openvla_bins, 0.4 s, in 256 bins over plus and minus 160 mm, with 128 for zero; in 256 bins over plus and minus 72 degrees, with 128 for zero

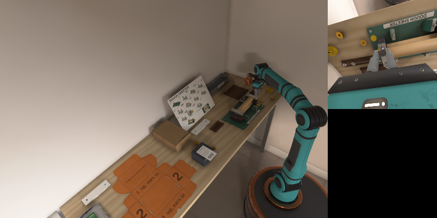R 751 -128 1737, 13 76 64, -69 53 -49, 21. Base. Camera 1269, -13 -75 -64

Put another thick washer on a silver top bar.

130 140 139 128 128 128 39 128 128 128
